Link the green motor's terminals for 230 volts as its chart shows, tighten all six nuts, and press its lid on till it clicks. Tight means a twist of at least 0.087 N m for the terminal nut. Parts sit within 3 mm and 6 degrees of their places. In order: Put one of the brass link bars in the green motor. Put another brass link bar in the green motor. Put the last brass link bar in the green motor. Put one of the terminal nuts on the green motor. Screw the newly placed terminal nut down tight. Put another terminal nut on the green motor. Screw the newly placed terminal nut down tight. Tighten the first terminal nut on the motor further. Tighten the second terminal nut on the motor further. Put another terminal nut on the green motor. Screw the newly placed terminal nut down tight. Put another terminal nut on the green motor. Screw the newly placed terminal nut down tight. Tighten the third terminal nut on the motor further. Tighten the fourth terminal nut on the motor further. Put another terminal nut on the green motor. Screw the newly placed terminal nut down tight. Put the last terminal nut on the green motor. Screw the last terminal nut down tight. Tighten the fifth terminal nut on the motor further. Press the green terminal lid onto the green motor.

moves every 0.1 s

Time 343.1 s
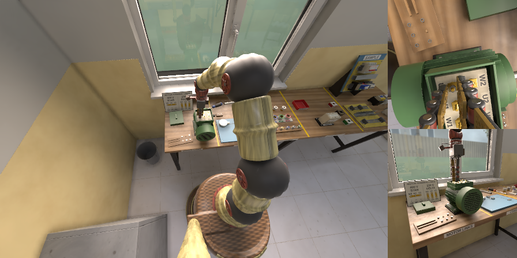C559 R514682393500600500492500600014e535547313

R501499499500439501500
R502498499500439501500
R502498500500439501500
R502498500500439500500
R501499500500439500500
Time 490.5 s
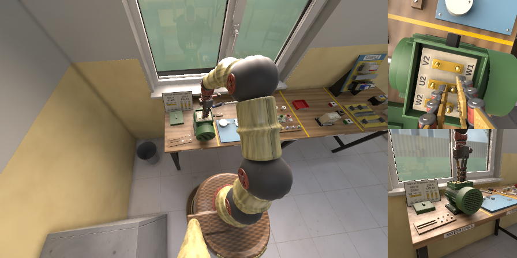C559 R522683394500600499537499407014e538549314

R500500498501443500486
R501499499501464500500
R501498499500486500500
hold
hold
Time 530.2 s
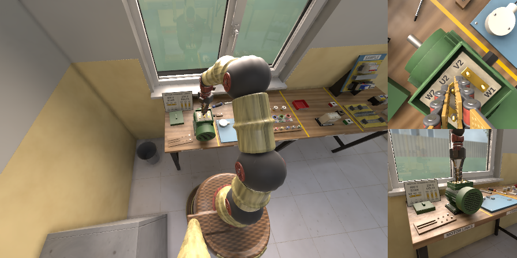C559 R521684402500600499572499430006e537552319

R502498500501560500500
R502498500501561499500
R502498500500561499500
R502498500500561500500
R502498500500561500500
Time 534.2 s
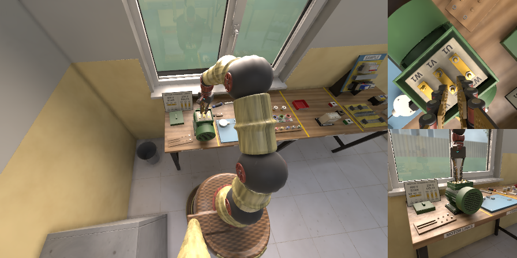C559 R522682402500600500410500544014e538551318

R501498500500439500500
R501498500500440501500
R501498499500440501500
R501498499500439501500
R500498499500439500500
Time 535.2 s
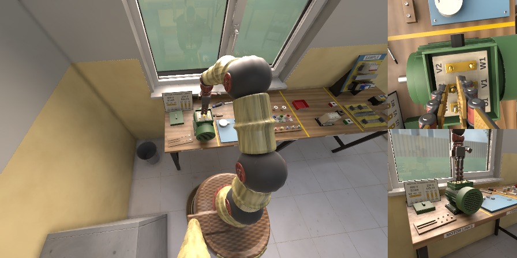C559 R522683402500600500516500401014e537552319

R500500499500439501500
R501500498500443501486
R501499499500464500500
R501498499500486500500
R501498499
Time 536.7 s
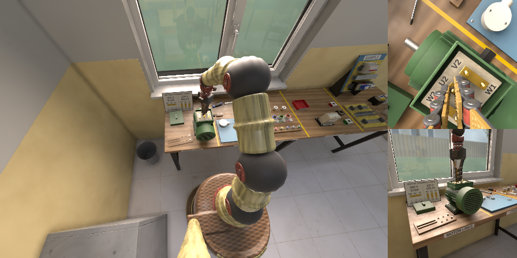C559 R521684402500600500564500423006e537552319

R502498500500560500500
R502498500500561499500
R502498500500561499500
R502498500500560499500
R502498499500561500500
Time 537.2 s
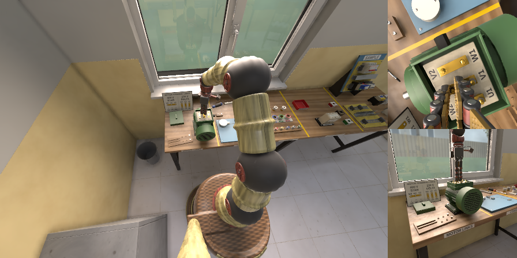C559 R522684402500600499462500407006e537552319

R501498499500561500500
R501498499500561499500
R501498499500561499500
R501498499500561499500
R501498499501561500500
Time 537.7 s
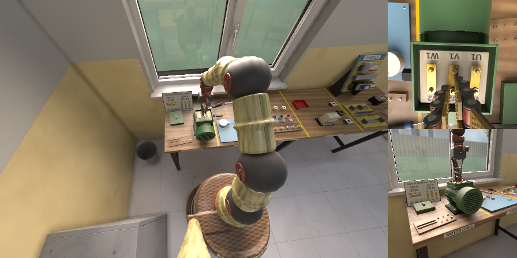C559 R522684402500600499400500491006e537552319

R501498499501560500500
R501498499500560500500
R501498499500561500500
R501498500500561499500
R501498500500561499500
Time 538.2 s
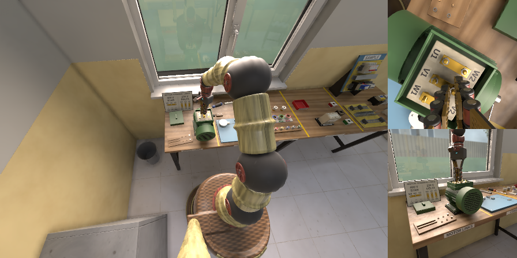C559 R522684402500600500437500578006e537552319

R501498500501561499500
R501498500501561499500
R501498500501560499500
R501498500501553500500
R501498500501545500500
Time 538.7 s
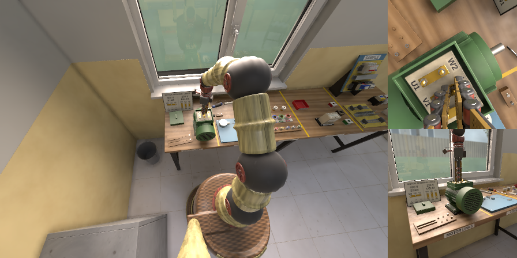C559 R522684402500600500543500590006e538552319

R501498500500538499500
R501498500500532499500
R501498500501526500500
R501498500501520500500
R502498500501511500500
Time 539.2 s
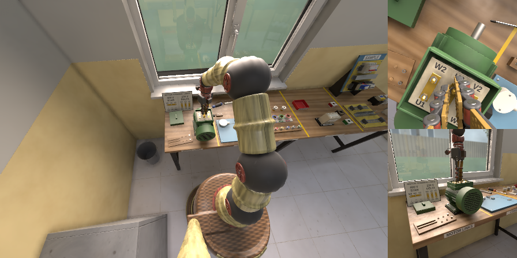C559 R521684402500600500579500561007e537552319

R502498500500504500500
hold
hold
R502498500501501500510
R502498500501501500507
hold
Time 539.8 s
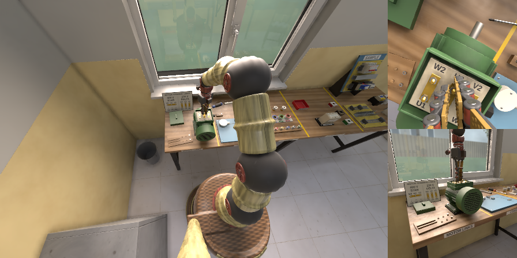C559 R521684402500600500580500560007e538552319

hold
hold
hold
hold
hold
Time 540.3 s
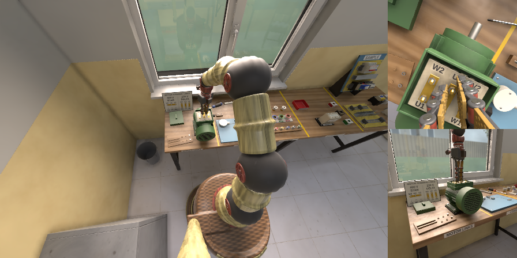C559 R521684402500600500580500559014e537552319

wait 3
R501499498
hold
hold
R501495499
R501490499
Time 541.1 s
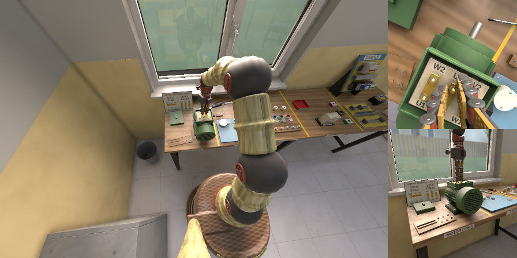C559 R521683401500600500580500559014e537552318

R501487499
R501488498500499500500
R501491497500495500500
R502495495500490500500
R503498491500487500500
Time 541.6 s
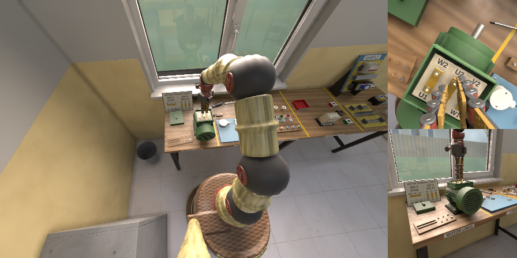C559 R521679401500600500576500565014e538550316

R503498487500485500500
R503498485500484500500
R502498485500484500500
R502499489500486500500
R502499492500488500500
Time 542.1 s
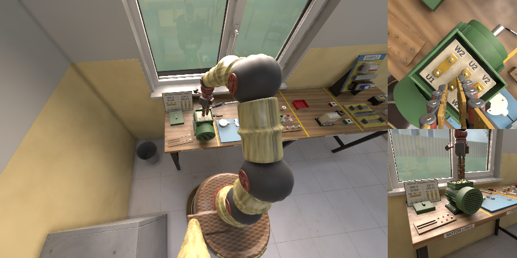C559 R522679395501600500556499583014e538547312

R502499496500493501500
hold
hold
hold
R501502499500499500500
R501506499500498500500
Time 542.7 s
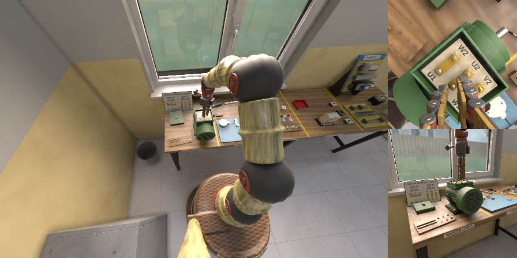C559 R522680394500600500550500587014e539547312

R501508499500498500500
R501506500
R501504499
R501502499500500500486
hold
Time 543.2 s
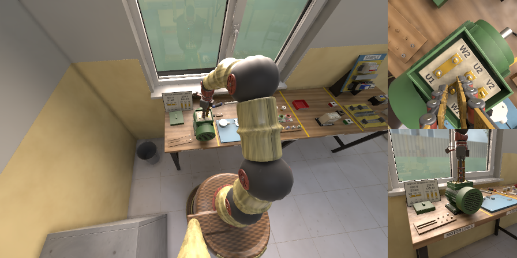C559 R522684394500600500548500587014e538549313

R501499499
hold
hold
hold
hold
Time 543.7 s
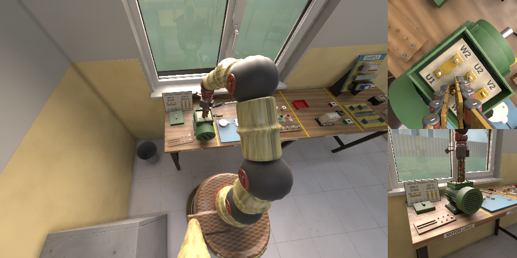C559 R522684394500600500548500587008e538549314

hold
hold
hold
hold
hold
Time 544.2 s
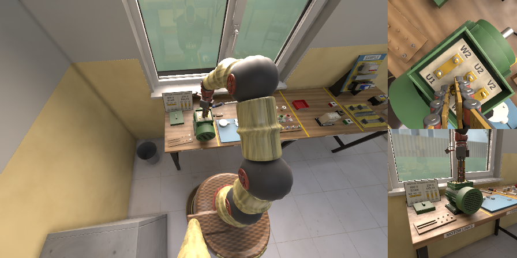C559 R522684394500600500548500587006e538549314

R502498499500509500500
R502499500500519500500
R502499500500522499500
R502499500500520499500
R502499500500516500500
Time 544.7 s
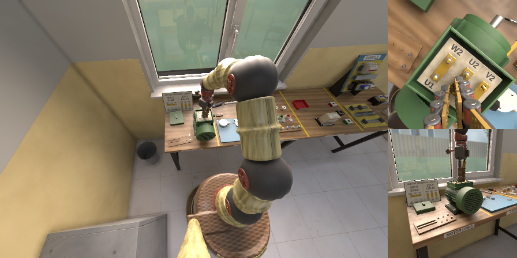C559 R522684394500600500567500574006e538549314

R502499499501513500500
R502499499501508500500
hold
hold
R502499500500517499500
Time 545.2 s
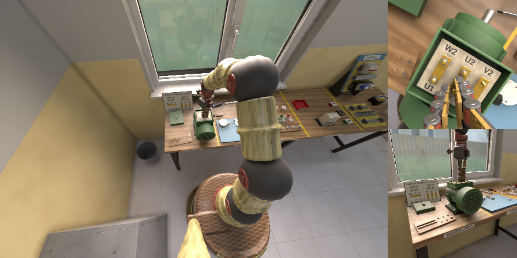C559 R522684394500600500577500564006e538549314

R502499500500530499500
R502499500500524499500
R502499499500511500500
hold
hold
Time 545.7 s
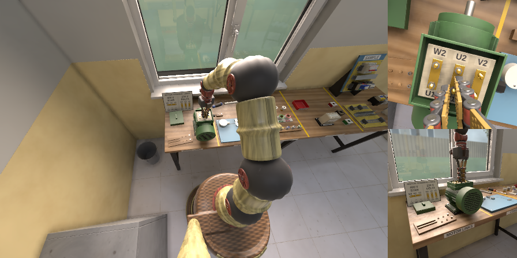C559 R522684394500600500592500539006e538549314

R502499499500501500510
R502499499500500500507
hold
hold
hold
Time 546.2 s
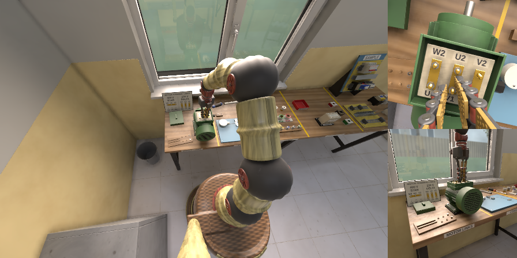C559 R522684394500600500592500539015e538549314

hold
R501499499500497500500
R501497499500477500500
R501495499500456500500
R501495499500444500500
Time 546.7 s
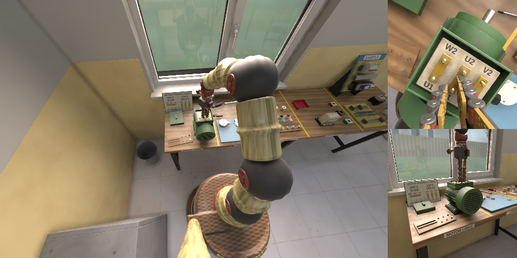C559 R523683394501600499569500573014e538549314

R501496499501442501500
R500498500500441501500
R502500499500442501500
R502501500500442501500
R502501499500442501500
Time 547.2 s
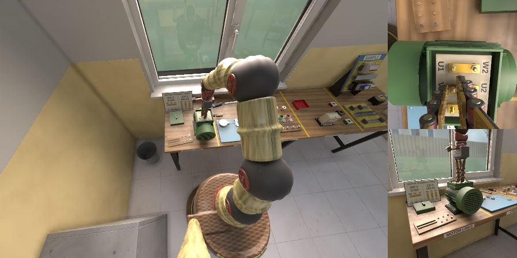C559 R523684394500600500471500596013e538549313

R502500499500441500500
R502499499500445500486
R501499499500465500500
R501499499500486501500
hold
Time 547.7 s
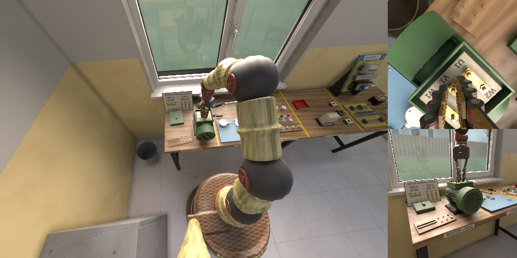C559 R523684394500600500420500560011e538549314

hold
hold
hold
hold
hold
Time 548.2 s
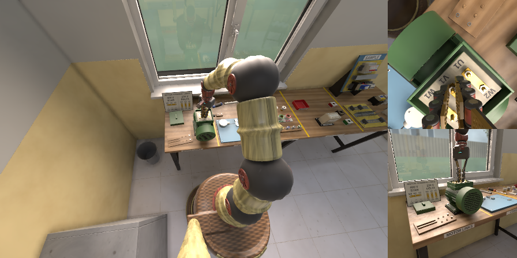C559 R523684394500600500420500560009e539549313

hold
R501499498500500500510
R501499498500500500505
hold
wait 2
R501499499
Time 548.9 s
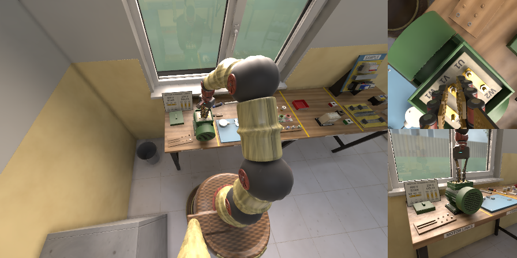C559 R523684394500600500420500560013e538549313

hold
R501498499
R501498499
R501499499
R501499499500500500486
hold
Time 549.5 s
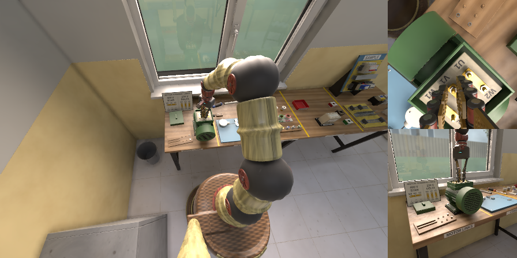C559 R523684394500600500420500560013e538549314

hold
hold
hold
hold
hold
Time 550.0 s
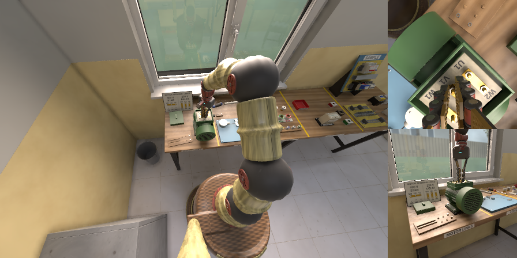C559 R523684394500600500420500560008e538549313

hold
hold
hold
hold
hold
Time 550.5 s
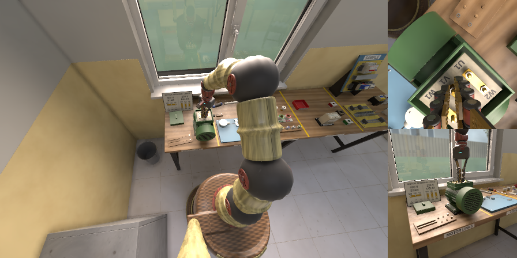C559 R523684394500600500420500560007e538549314

R501498500500507500500
R502498500500512500500
R502498500500514500500
R502498500501513500500
R502498500501511500500
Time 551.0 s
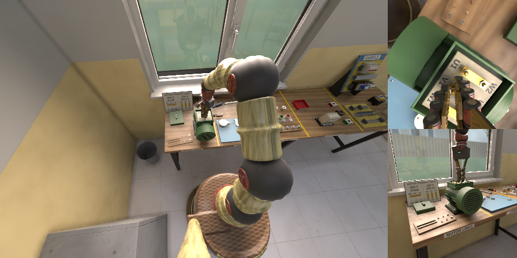C559 R523684394500600500432500573006e539549314

R502498500500508500500
R501498500500505500500
hold
hold
R502498500501511500500
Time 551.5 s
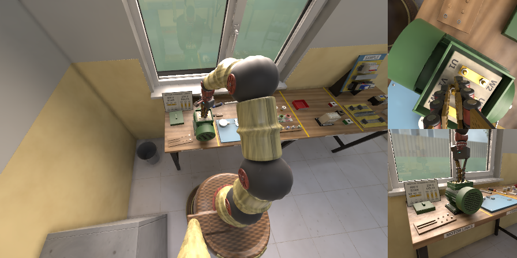C559 R523684394500600500437500578006e538549314

R502498500501520500500
R502498500500516500500
R502498500500507500500
hold
hold
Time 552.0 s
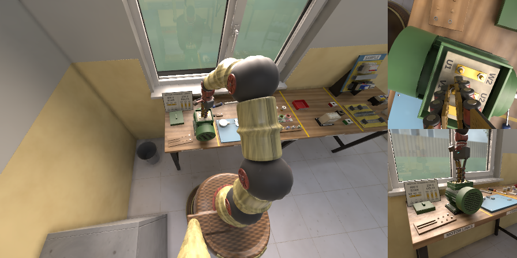C559 R523684394500600500453500588007e539549314

R502498500501509499500
R502498500501515499500
R502498500500512500500
hold
hold
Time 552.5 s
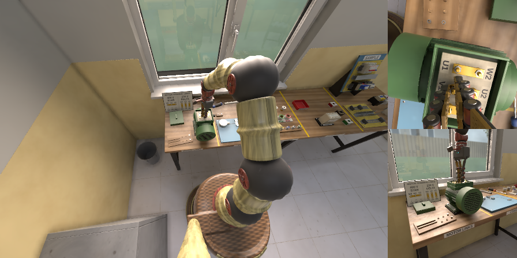C559 R523684394500600499465500594007e539549314

R502498500501501500510
R502498500501501500507
hold
hold
hold
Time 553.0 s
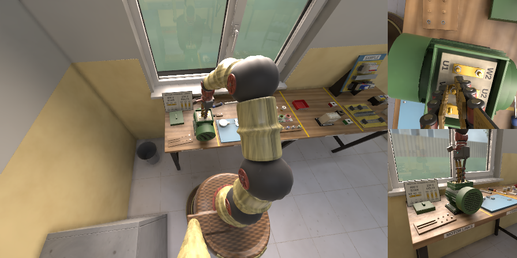C559 R523684394500600500466500594014e539549314

hold
hold
hold
R502494500
R502490500
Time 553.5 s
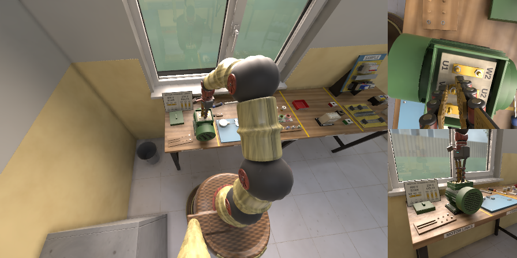C559 R523684394500600500466500594014e539549314

R502487500
R501487499500498499500
R500491501500487500500
R500495504500475500500
R500499508500466500500
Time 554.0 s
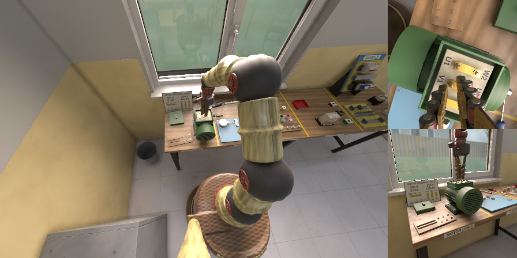C559 R523679395500600500445500584014e539547312

R500499512500461500500
R500499513500459501500
R500499512500459501500
R500498509500463501500
R500498506501469500500
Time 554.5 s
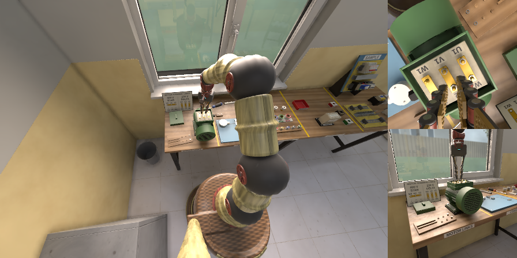C559 R522679401500600499404500529014e538550316

R501498502501481500500
Re498501508
hold
hold
R501503499500498500500
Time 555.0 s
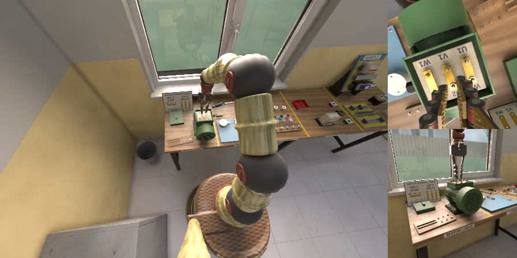C559 R522679402500600500402500518014e538550317

R501507499500495500500
R501508499
R501506499500498500500
R501504499
R501502499500499501486
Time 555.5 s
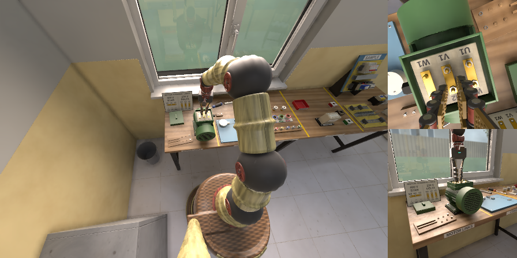C559 R522684402500600500401500513014e537551319

R501500499
hold
hold
hold
hold
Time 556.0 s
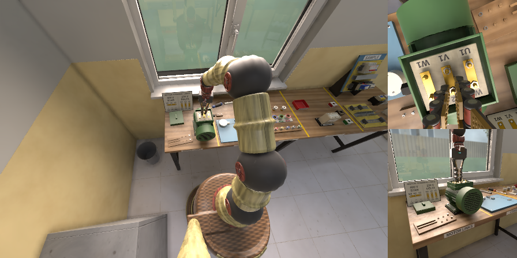C559 R522684402500600500401500512007e538552319

hold
hold
hold
hold
R501498500501510500500
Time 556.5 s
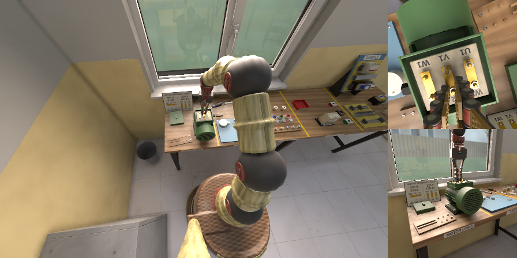C559 R522684402500600499401500512006e538552319

R501499499501519500500
R501499499500522500500
R501499499500520500500
R501499500500516500500
R501499500500512500500
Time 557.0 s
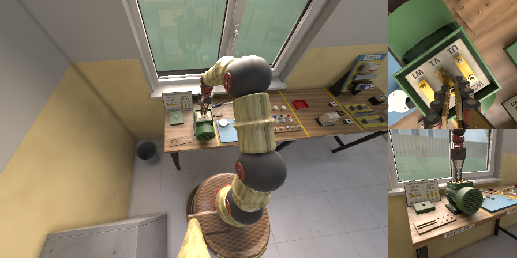C559 R522684402500600499410500545006e537552319

R501499500501508500500
hold
hold
R501499500500517500500
R501499499500532500500
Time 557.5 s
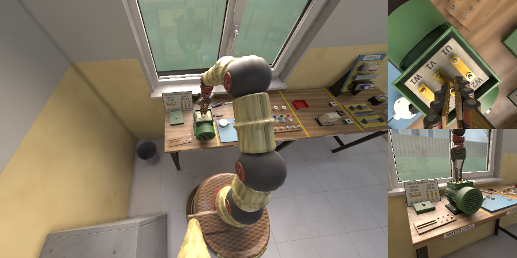C559 R522684402500600500421500561006e537552320

R501499499500526500500
R501499500501511500500
hold
hold
R501499500501511500500
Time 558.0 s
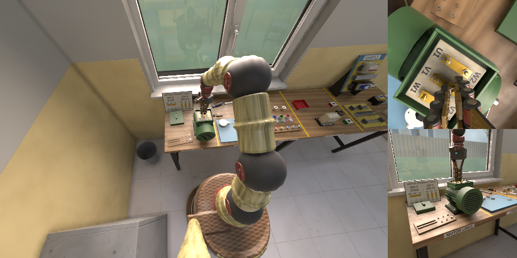C559 R522684402500600500432500573006e537552319

R501499500500520500500
R501499500500517500500
hold
hold
hold
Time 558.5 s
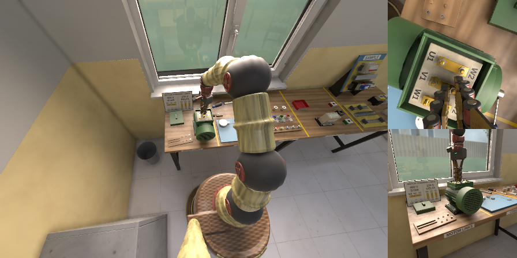C559 R522684402500600499447501585007e537552320

R502499500501508500500
R501499500501514500500
R501499500501512500500
hold
hold
